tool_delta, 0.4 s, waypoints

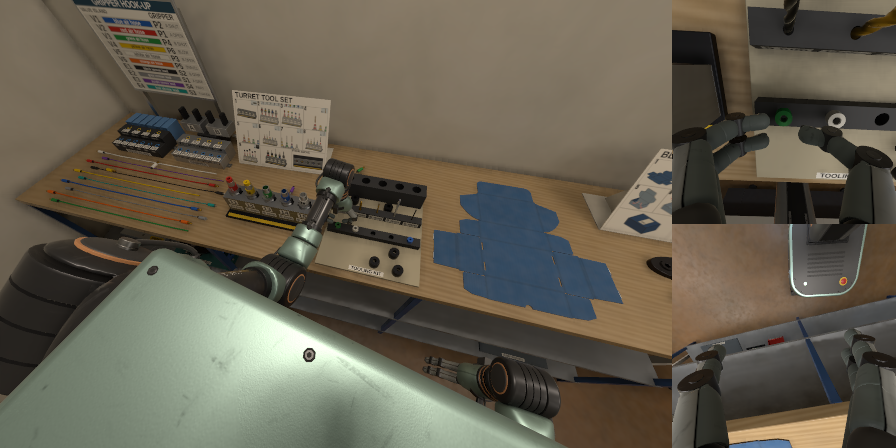R 307 691 -18, 0 100 1, -91 0 42, 126, tips 0 -75 146, 12 74 147, -12 74 147. L 7 672 452, 0 100 0, 97 0 -24, 28, tips 0 23 129, 12 -22 131, -12 -22 131. Base. Head 24 57. Camera 737, 0 84 55, 100 0 0

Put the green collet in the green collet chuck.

R500500500t500500500i500500500m500500500 L501502531499501500501t500500500i500499500m500500500 B500500500 E500500
